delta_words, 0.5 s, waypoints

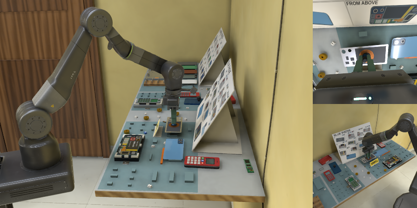R 48 661 1352, 0 100 0, -11 0 -99, 12. Base. Camera 712, -2 39 92, 100 4 0

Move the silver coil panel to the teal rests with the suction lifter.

R left 1 down 16 near 2 close 12 B500500500
